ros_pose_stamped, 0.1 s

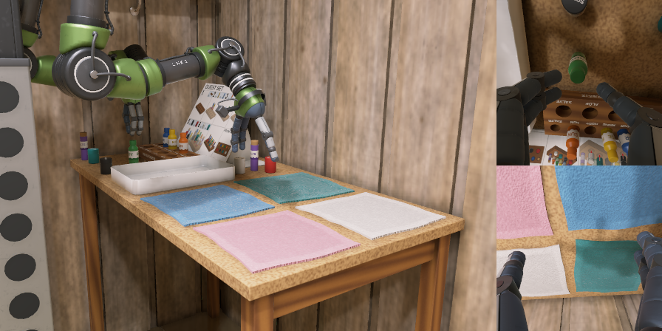R 399 -281 948, 17 0 -98, 0 100 0, 126, tips 0 -75 146, 12 74 147, -12 74 147. L 309 290 933, 0 -1 -100, 1 100 -1, 41, tips 0 30 146, 12 -28 147, -12 -28 147. Base. Camera -261 -1185 1167, 56 80 -22, 82 -58 1
right_pose: {position: {x: 0.3988, y: -0.2805, z: 0.9481}, orientation: {x: -0.001, y: 0.996, z: 0.000, w: 0.087}}
right_gripper: {position: 0.1261}
right_thumb: {thumb_x: 0.0000, thumb_y: -0.0749, thumb_z: 0.1456}
right_index: {index_x: 0.0115, index_y: 0.0736, index_z: 0.1467}
right_middle: {middle_x: -0.0115, middle_y: 0.0737, middle_z: 0.1467}
left_pose: {position: {x: 0.3092, y: 0.2901, z: 0.9325}, orientation: {x: 0.007, y: 1.000, z: -0.003, w: 0.001}}
left_gripper: {position: 0.0408}
left_thumb: {thumb_x: 0.0000, thumb_y: 0.0296, thumb_z: 0.1458}
left_index: {index_x: 0.0115, index_y: -0.0284, index_z: 0.1466}
left_middle: {middle_x: -0.0115, middle_y: -0.0284, middle_z: 0.1468}
base: {forward: 0.0000, left: 0.0000, turn_left: 0.000}

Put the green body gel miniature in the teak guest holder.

right_pose: {position: {x: 0.3986, y: -0.2806, z: 0.9482}, orientation: {x: -0.001, y: 0.996, z: 0.000, w: 0.088}}
left_pose: {position: {x: 0.3099, y: 0.2902, z: 0.9313}, orientation: {x: 0.007, y: 1.000, z: -0.001, w: 0.001}}
left_gripper: {position: 0.0409}
left_thumb: {thumb_x: 0.0000, thumb_y: 0.0293, thumb_z: 0.1458}
left_index: {index_x: 0.0115, index_y: -0.0282, index_z: 0.1465}
left_middle: {middle_x: -0.0115, middle_y: -0.0278, middle_z: 0.1467}
base: {forward: 0.0001, left: 0.0000, turn_left: 0.000}
